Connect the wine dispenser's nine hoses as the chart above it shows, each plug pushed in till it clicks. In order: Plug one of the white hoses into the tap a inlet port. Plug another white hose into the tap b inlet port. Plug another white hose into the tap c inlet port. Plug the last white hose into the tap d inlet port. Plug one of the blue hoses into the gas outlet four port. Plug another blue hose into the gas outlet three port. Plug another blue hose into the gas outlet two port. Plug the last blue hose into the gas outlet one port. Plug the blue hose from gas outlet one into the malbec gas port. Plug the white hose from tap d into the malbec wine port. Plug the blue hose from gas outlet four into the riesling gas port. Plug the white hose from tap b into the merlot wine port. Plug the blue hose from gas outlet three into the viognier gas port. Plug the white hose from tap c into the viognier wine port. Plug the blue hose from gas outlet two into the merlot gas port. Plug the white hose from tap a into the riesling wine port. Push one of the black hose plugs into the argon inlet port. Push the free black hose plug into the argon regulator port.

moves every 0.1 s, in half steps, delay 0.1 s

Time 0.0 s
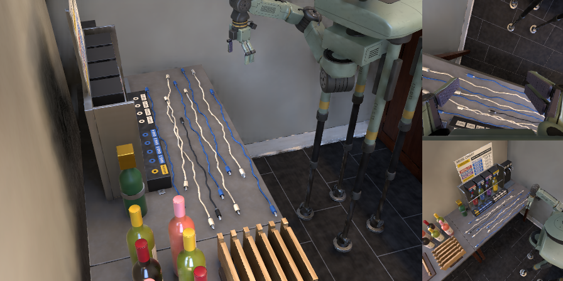C539 R524734686500600500557500418120e601708718

hold
B501500497
B504501488
B507503477
B511504465
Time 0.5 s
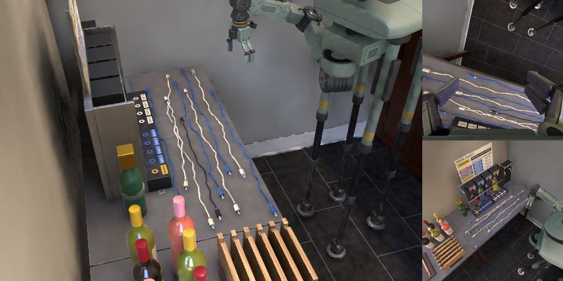C539 R524734689500600500556500417120e602708718

B515505454
B518505444
B521506436
B522506431
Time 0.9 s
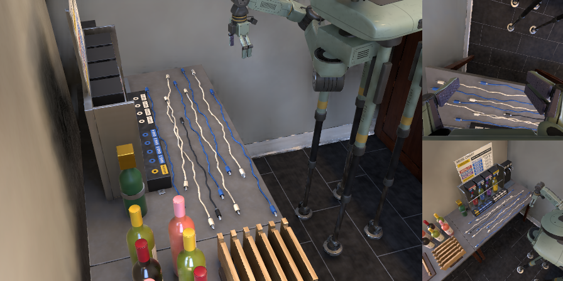C539 R525734706500600500541500409120e607708722

B524506427
B524506425
B524507423
B524507425
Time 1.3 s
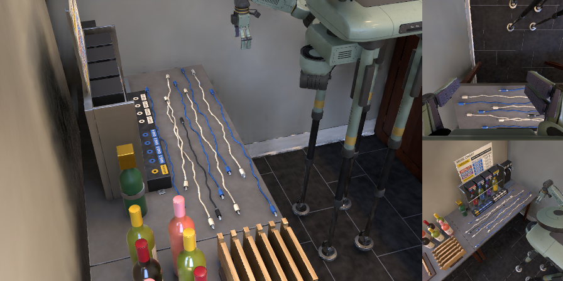C539 R529734725500600500522500403120e612708725

B523506428
B522506433
B519505440
B517505448
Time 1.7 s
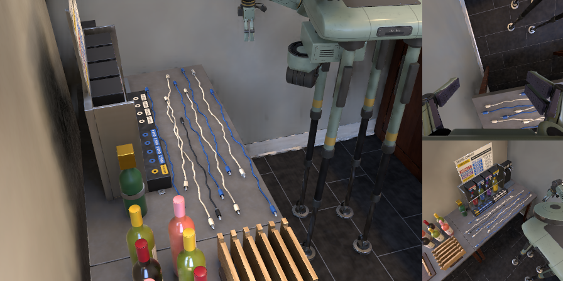C539 R538734744500600500502500400120e619708727

B513504459
B510503469
B506502481
B502501491
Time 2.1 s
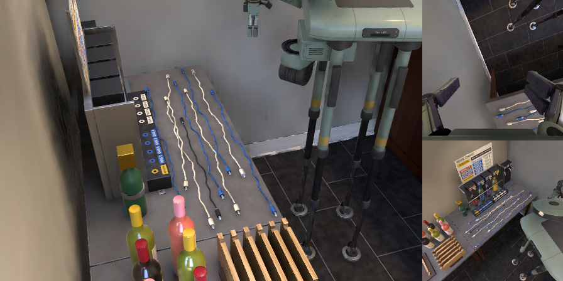C539 R544734754500600500490500400120e623708727

hold
hold
hold
hold
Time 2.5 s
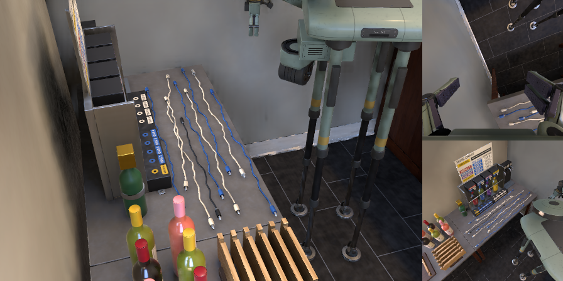C539 R545734754500600500489500401120e624708727

R486498492492502502460e495486498
R471498482482506505460e487472498
R456498475474508508460e480460497
R447496468469510511460e473476506
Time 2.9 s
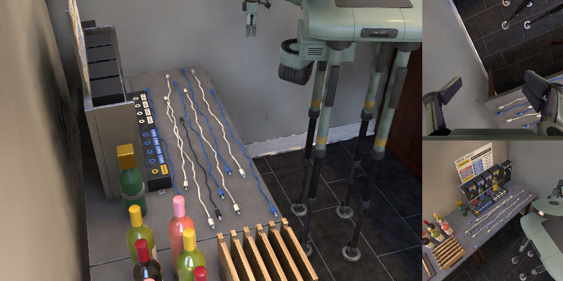C539 R539734751496599489486488402106e621702727

R441494465468510516460e476504514
R438496464469510522460e480524518
R439496466473510525464
R439496466474512526500
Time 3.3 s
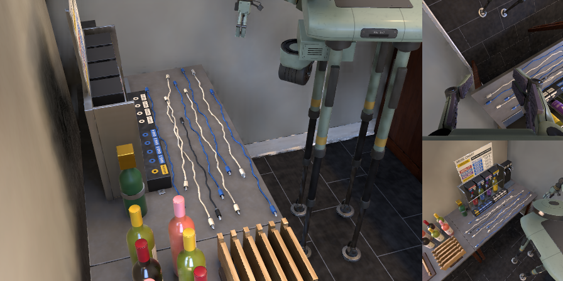C539 R528733744484594470483467407074e617704729

R436494465477512529500
R439494466482510533500
R438494464486510536500
R439496466490512535500
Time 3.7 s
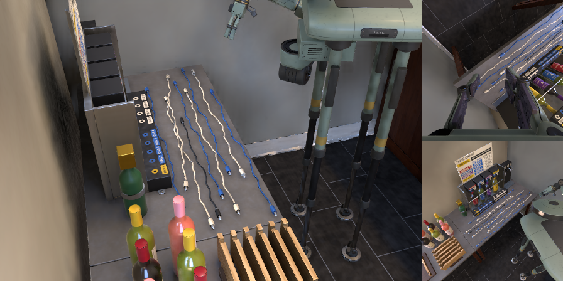C539 R513731736458581458485448416052e617717733

R437496467494512538500
R437494467497510539500
R438496468503510537500
R437496467508512539500
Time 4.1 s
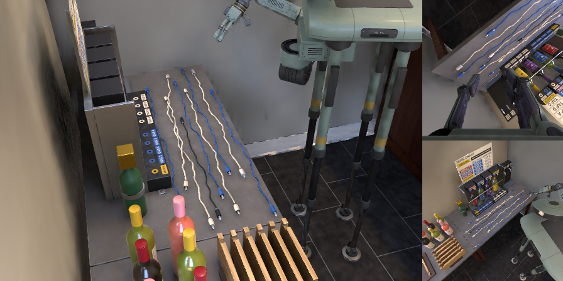C539 R501730730438567459492443418052e618726733

R441494469514512536500
R439494470517512534500e505526497
R439494470521510532500e502510499
R440494467522510531500
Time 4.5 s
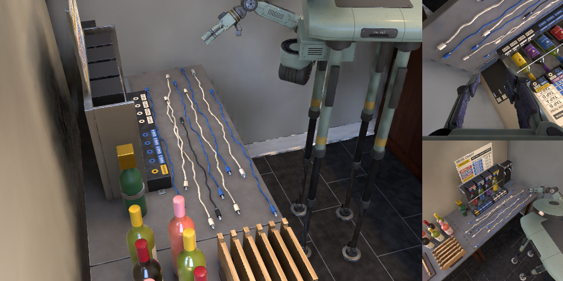C539 R488729723420553471499451413052e619734733

R440496467526512526500
R438496468532512523500e488456507
R440496467534512520500
R443496468535510517500
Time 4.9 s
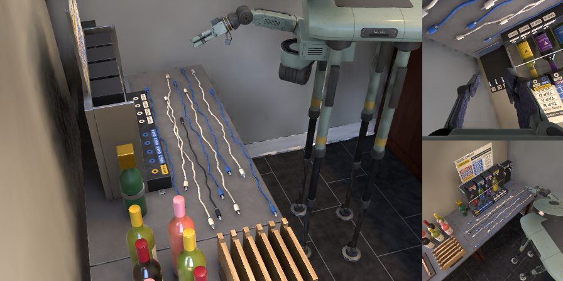C539 R473728715409540490498472404052e616727735

R443498468536510512500
R444496470536510507500
R457494476530508504500
R470496483520506503500
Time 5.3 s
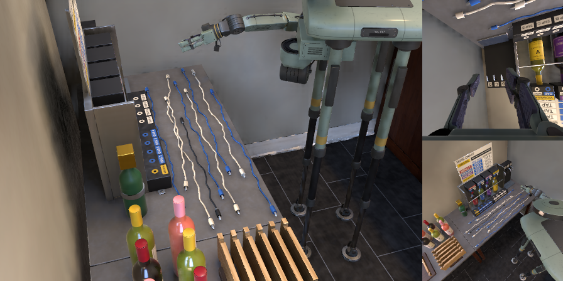C539 R462727709407535505493495400052e602721739

R484498493511504503500
R495500498
hold
hold
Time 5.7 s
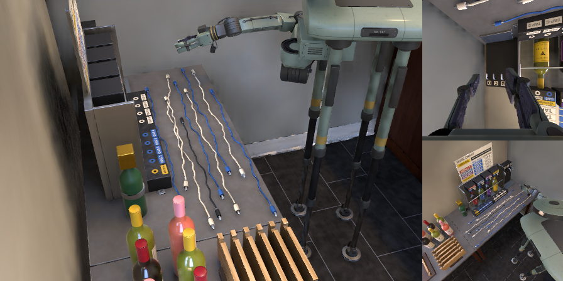C539 R460727708406534508492500400052e599722740

R500498500502500499500e501486497
R495490498504498502500
R487478494509492508500
R479464487518486515500e491494500
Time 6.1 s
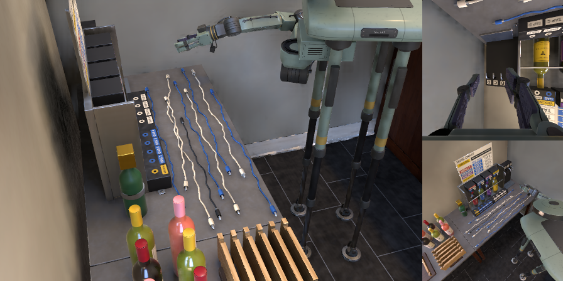C539 R459725708405531507494503400052e598720740

R472448479525482520500
R467434470533478525500
R464420461541472532500e474492503
R467412450549468537500
